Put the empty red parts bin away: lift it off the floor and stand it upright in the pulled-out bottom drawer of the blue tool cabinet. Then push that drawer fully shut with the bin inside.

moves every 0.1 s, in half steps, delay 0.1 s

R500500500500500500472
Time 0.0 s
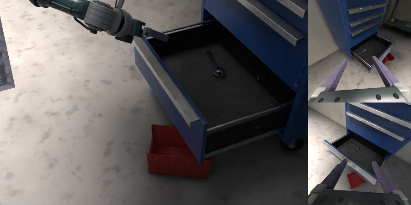C543 R492642472550561561581492442080e415589460 L451620629578554467466492406080e387595596

R502506496500506500500
R504516490502514500500
R506528484502522502500
R506538476502532502500
R506544472502538502500
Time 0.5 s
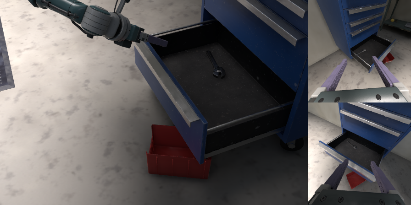C543 R493647469559560554571493430061e414590465 L451620629578554467466492406080e387595596

R506546470504540502500
R508546470504538504500
R508548470502540504500
R506548470502540502500e504508522
R506548470502540502500e502504508
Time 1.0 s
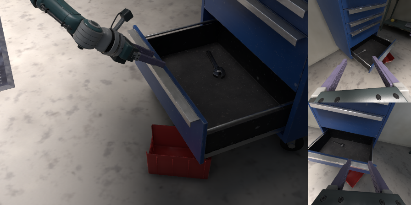C543 R495659462573560532542497409052e416593473 L451620629578554467466492406080e387595596

R507546468502538502500e506504502
R507544468502538502500e510508506
R504538474502532502500e510508508
R500528482502524502500e508508508
R500516488502516502500
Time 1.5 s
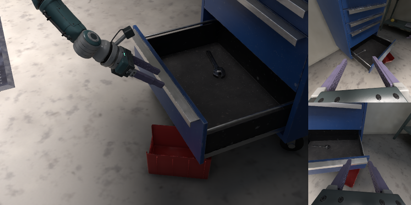C543 R497669455579561511514500401052e418595474 L451620629578554467466492406080e387595596

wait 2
R500500500
hold
R500502500
R500504500 L500504500
R500512500e500510498 L500512500e500512500
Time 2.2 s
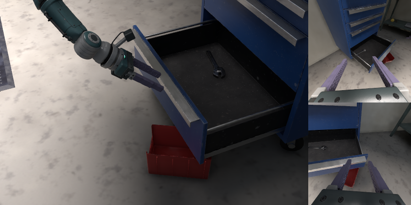C543 R497671454578561509511500401052e418596475 L451620629578554467466492406080e387595596

R500520500e498520498 L500522500e500522500
R500528500e498530500 L500530500e500532500
R500536500e500536500 L500536500e500538500
R500544500e502542500 L500542500e500542500
R500550500e506546500 L500548500e500544500
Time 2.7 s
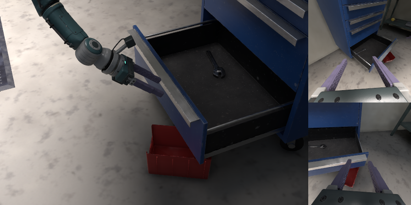C543 R497678454578561509511500401052e419604475 L451628629578554467466492406080e387603596

R500554500e508548502 L500554500e500544498
R500548500e504546500 L500548500e500544500
R500546500e502544500 L500546500e500544500
R500540500e498542500 L500540500e500542500
R500540500e498542500 L500542500e500542500
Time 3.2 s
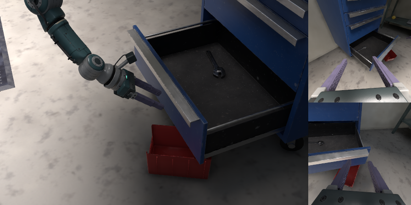C543 R497691454579561509511500401052e420616475 L451640629578554467466492406080e387614596

R500542500e500542500 L500542500e500544500
R500542500e500542500 L500542500e500542500
R500544500e500542500 L500542500e500542500
R500542500e500542500 L500540500e500542500
R500540500e498542500 L500540500e500542500
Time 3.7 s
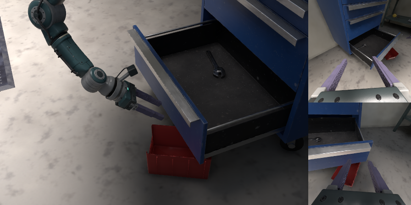C543 R497702454578561509511500401052e420627475 L451652629578554467466492406080e387625596

R500542500e500542500 L500544500e500544500
R500544500e500542500 L500544500e500542500
R500542500e500542500 L500542500e500542500
R500540500e498540500 L500540500e500542500
R498542500e500542500 L500542500e500542500
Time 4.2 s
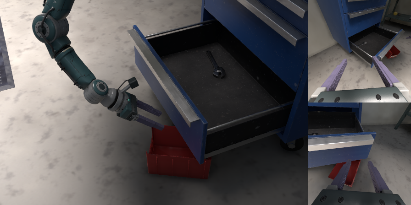C543 R497713454579561509511500401052e420638475 L451663629578554467466492406080e387636596

R500544500e500542500 L500542500e500542500
R500540500e498542500 L500540500e500542500
R500542500e498542500 L500542500e500542500
R500544500e500542500 L500544500e500542500
R500544500e502544500 L500544500e500542500
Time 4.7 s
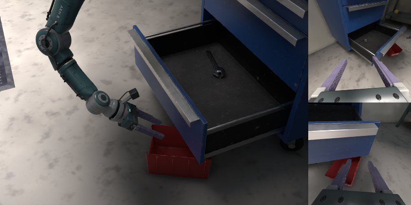C543 R496724454578561509511500401052e420649475 L451674629578554467466492406080e387648596

R500542500e500542500 L500542500e500542500
R500542500e500542500 L500542500e500542500
R500540500e498542500 L500540500e500542500
R500542500e500542500 L500542500e500542500
R500542500e500542500 L500540500e500542500
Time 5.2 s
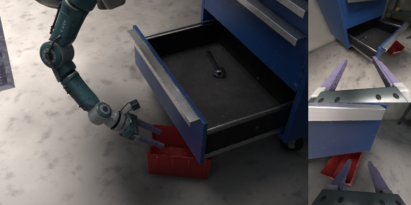C543 R497735454578561509511500401052e420660475 L451685629578554467466492406080e387659596

R500540500e498542500 L500540500e500542500
R500540500e498542500 L500542500e500542500
R500540500e498540500 L500540500e500542500
R500534500e494538498 L500534500e498540502
R500526500e492532498 L500526500e498534502
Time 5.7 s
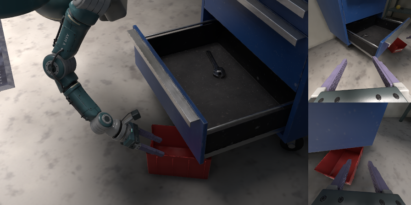C543 R497745454578561509511500401052e419671475 L451695629578554467466492406080e387670596

R500518500e494520500 L500518500e498522502
Le500510500
hold
hold
R514506500500506500500
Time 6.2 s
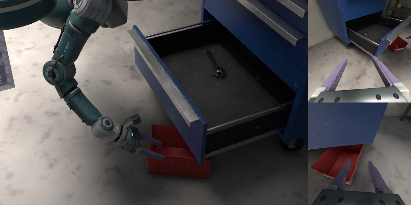C543 R497748454578561509511500401052e418673474 L451698629578554467466492406080e387673596

R528510502500514500500e512508504
R544516509500522500500e520512506
R556520509500528500500
R556524509500526500500
R552530507500522500478
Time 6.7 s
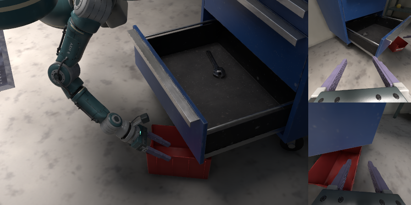C543 R507752455579561495494500400052e425677477 L451698629578554467466492406080e387673596

R538542501500514502500
R528550496
R522546496
R518538500
R508522500
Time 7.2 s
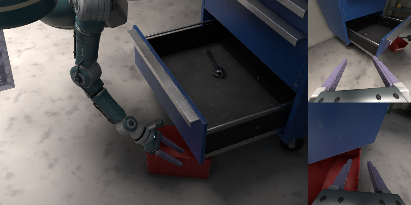C543 R516762455578562489486500401040e441683482 L451698629578554467466492406080e387673596

R502508500
hold
R498502500500500500470
hold
hold
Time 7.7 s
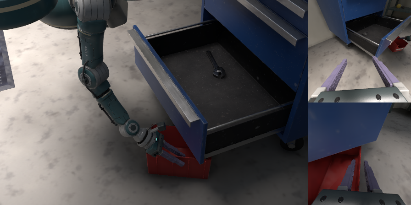C543 R516764455578562489486500401017e443683482 L451698629578554467466492406080e387673596

hold
hold
hold
hold
hold
R488492502498496500500
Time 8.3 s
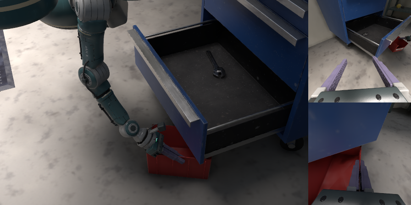C543 R516764455578561489486501401003e443683482 L451698629578554467466492406080e387673596

R474486506498490500500
R458488513498480500500
R448494517500472500500
R442496519502468500500
R440496519502466498500
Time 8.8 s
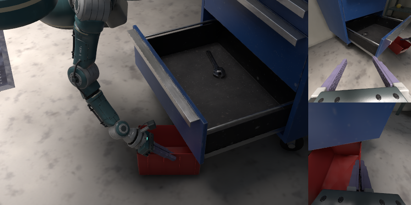C543 R505762459578562504505499400003e433681479 L451698629578554467466492406080e387673596

R440498521502466498500
R438500519500468500500
R436500521500468502500
R436500521502466500500
R438500521502466500500
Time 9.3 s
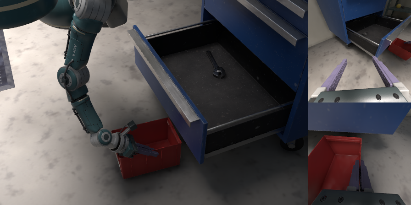C543 R488762464574562527535500406003e428678473 L451698629578554467466492406080e387673596

R442498517502470500500
R450498515500474500500
R464500511502482500500
R480500506502490500500
hold
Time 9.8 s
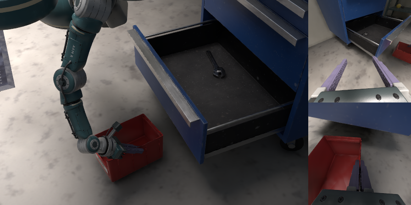C543 R477762468567561542553499415003e427677468 L451698629578554467466492406080e387673596

hold
hold
R500498500502500502500
R500494500 L500496500
R500484500e498484498 L500486500e500486500
R500468500e500468498 L500468500e500468500
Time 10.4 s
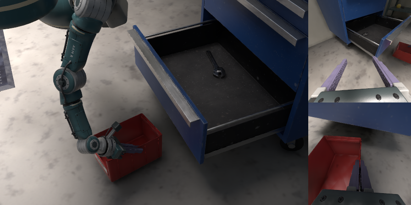C543 R477761468567562542554500416003e426676468 L451698629578554467466492406080e387672597

R500452500e494454500 L500454500e500456500
R500446500e488450502 L500448500e498454502
R500450500e490454502 L500452500e498456502
R500456500e498458500 L500458500e500460500
R500458500e500458500 L500460500e502460500
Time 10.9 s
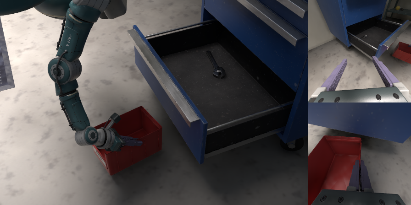C543 R477750468567562542553500416003e424664468 L451686629578554467466492406080e387660597

R500458500e500458498 L500460500e500458500
R500458500e500458498 L500460500e500458500
R500466500e510462496 L500466498e502460498
R500480500e518474494 L500482498e502470496
hold
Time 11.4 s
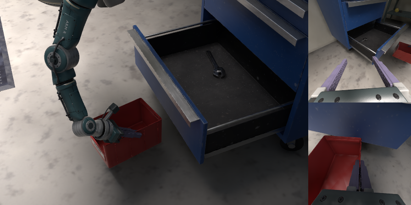C543 R477740468567562542554500416003e426654468 L451676629578554467466492406080e387650596

hold
R500500498
hold
hold
R498486508502492500500
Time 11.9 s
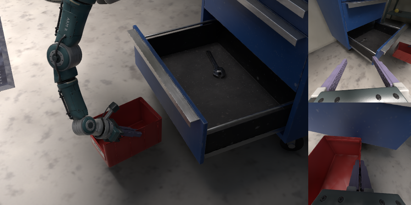C543 R477740468567562542554500416003e427654468 L451676629578554467466492406080e387650596

R496472516502482500500
R494458522502472500500
R492446528502466500500 L500500500
R493436534502462498500
R495430538502460498500
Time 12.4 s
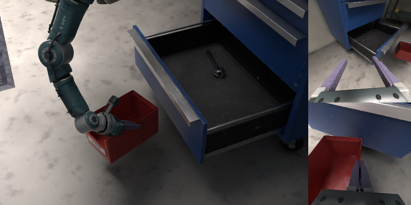C543 R475730473555562556571500429003e419649465 L451676629578554467466492406080e387650596

R497424538502460498500
R499418538502460500500
R501414538502460500500
R503408540502460500500
R503402540504460498500
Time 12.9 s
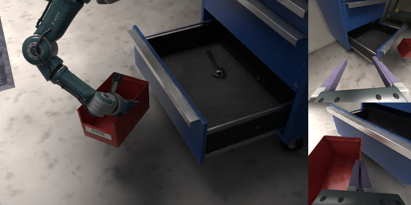C543 R475710483531562572592501460003e413640456 L451676629578554467466492406080e387650596

R505396542504462498500
R507390542504466500500e510492476
R509388540504470500500e516514496
R515394538504478498500e524518492
R525406538504488498500e534512479
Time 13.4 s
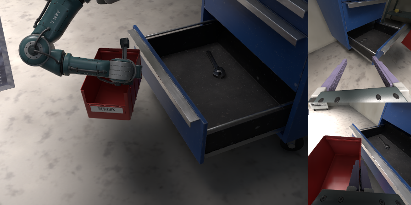C543 R476683493507562578600501490003e417639449 L451676629578554467466492406080e387650596

R547428537504500500500e548516477
R569452533502512500500e558526485
R596474530500526500500
R612486528500534500500
R622494522502538500500
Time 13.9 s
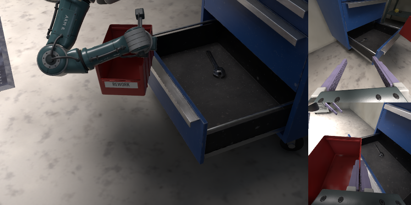C543 R493670502515561578598500481003e433646446 L451676629578554467466492406080e387650596

R624498514502538500500
R626500504502538502500
R624500498500538502500
R624500494500536502500
R624500490502534502500
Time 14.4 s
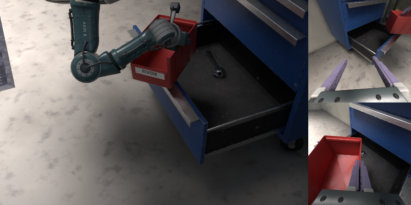C543 R525670505539561569587500450003e453652450 L451676629578554467466492406080e387650596

R624500484502532502500
R618502480502530502500
R610512478502530502500
R596524482502528502500
R570546489502526502500
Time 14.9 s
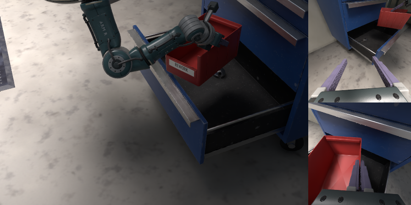C543 R555671501556561556570501429003e471652458 L451676629578554467466492406080e387650596

R542564497502524502500
R516590504500522500500
R500606506500522500500
R492618506500522500500
R490618506500520502500
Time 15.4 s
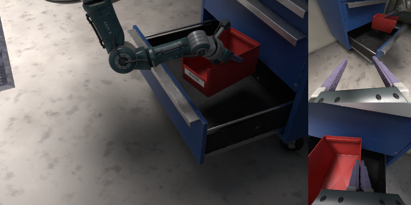C543 R563692500568560543553500415003e467657469 L451676629578554467466492406080e387650596

R492614506502518502500
R494604506502516504500
R496584506502512504500
R496566508500508504500
R496550504
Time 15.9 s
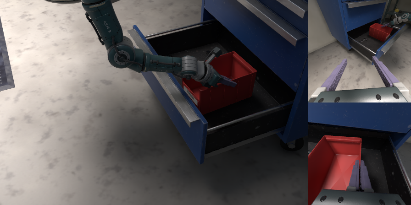C543 R562717502573560532540501408003e469658478 L451676629578554467466492406080e387650596

R496540502500502504500
R498524498
R500508498498502502523
hold
R498502500
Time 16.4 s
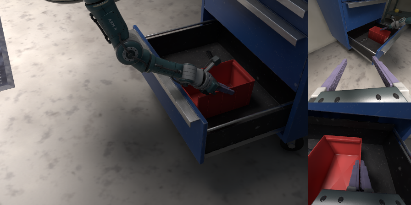C543 R562724502573562530538501407003e472657478 L451676629578554467466492406080e387650596

hold
hold
hold
hold
hold
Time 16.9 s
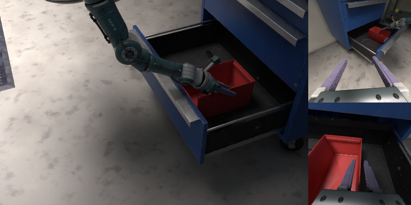C543 R562724502573562530537500407026e472657479 L451676629578554467466492406080e387650596

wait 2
R500476504500498500500
R498450502
R490432498502498498500e454514495
R478428496504494496474
R450436499504486494500
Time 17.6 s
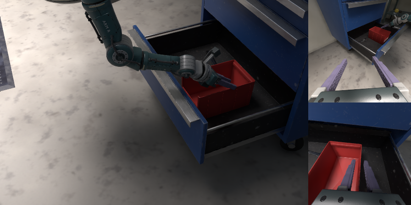C543 R560712502573560532540501408026e463659478 L451676629578554467466492406080e387650596

R420448503504480494500
R396460506504476496500
R386466508506474498500
R384470510506474500500e415474431
R386470510506474502500e423464431
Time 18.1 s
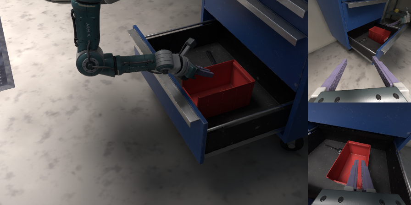C543 R534701503567557548557502418000e441658465 L451676629578554467466492406080e387650597

R384472510506472504500e429456435
R382474508508472506500
R382478508508474508500
R380484508510476508500
R380496512510478508500
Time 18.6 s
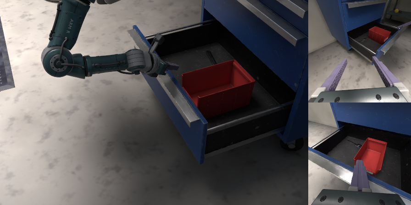C543 R504694505551557564573510432000e423644450 L451676629578554467466492406080e387650597

R386512512508482510500
R402534514504494506500
R422552515500506498500
R452550515494516494500
R478538512492518492500
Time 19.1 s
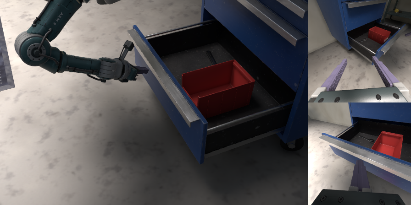C543 R482703508550557565574512433000e411635453 L451676629578554467466492406080e387650596

R498526506492516492500
R506518504492514494500
R506508502494508496500
hold
hold
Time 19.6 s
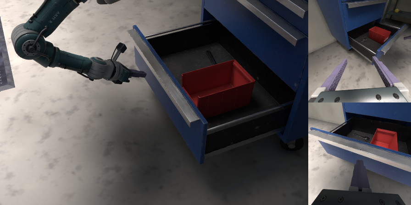C543 R482707509559557557567505426000e407636459 L451676629578554467466492406080e387650596

hold
R518500508
R534500517502502500500
R546500521502504500500
R548502521500504502500
R554500521500506500500
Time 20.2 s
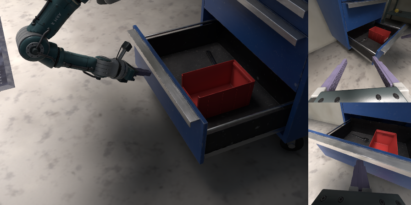C543 R488707512560557557566506425000e409641463 L451676629578554467466492406080e387650596

R502502500500500500510
R502500500500500500505
hold
hold
hold
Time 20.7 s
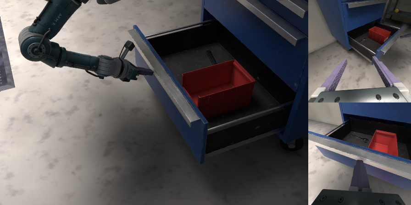C543 R488707512559557557566506425004e409641464 L451676629578554467466492406080e387650596

hold
Re506500486
Re510498474
R494500500500498500540e510496470
R474496500500496500540e507484460
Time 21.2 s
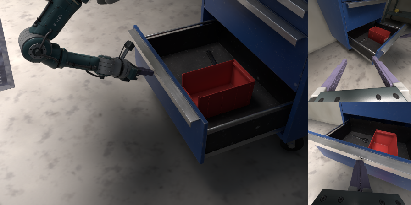C543 R488707512559557557566506425000e411641460 L451676629578554467466492406080e387650597

R456492497500492500540e509470444
R450490497500490500540e521466430
R454492497500490500540e557472409
R454494497500492500540e573476411
R454498493498492500540e559478437
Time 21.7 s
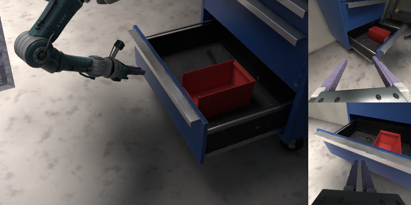C543 R477705512555557561571506430020e421633441 L451676629578554467466492406080e387650597

R442490495502488500540e541476457
R420488497502484500540e533472463
R416486497502484500538e528476470
R434488495500488500500e524484480
R462494497500492500500e518492488
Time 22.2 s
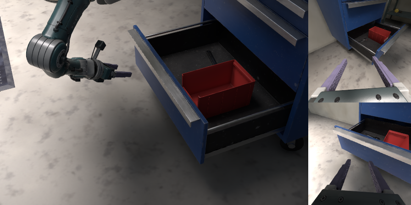C543 R459702510548557567579506439065e429627432 L451676629578554467466492406080e387650597

R486498500e510498496
Re504500498
hold
hold
R512504504500508500460e492508508
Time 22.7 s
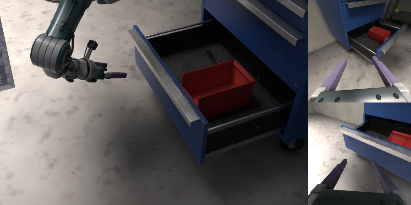C543 R456702510546557568580506441080e430627431 L451676629578554467466492406080e387650596

R528506508498518500460e486518516
R542508515498528498460e476526528
R550510517496534498500e469534538
R554512519496536498460e473540544
R556512519496538498460e475544550
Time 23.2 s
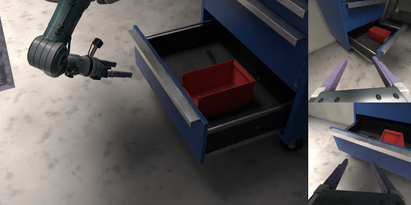C543 R465704513560557555566503425064e424634439 L451676629578554467466492406080e387650596

R556510517496538498460
R556510517498536498460
R550508517498530498460
R544508515498520500467
R538506513498510500500
